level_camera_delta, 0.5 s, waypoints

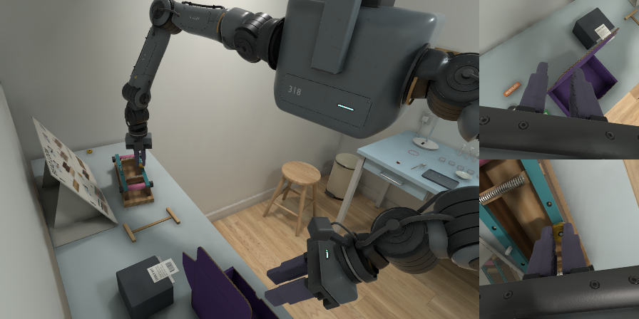R -332 668 1015, 0 100 0, 97 0 23, 13. L 104 416 302, -70 71 12, 17 0 99, 30. Base. Camera 765, 5 52 85, 99 -10 0

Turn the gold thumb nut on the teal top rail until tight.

R502510501500578500499 L501500499500500500500 B500500500
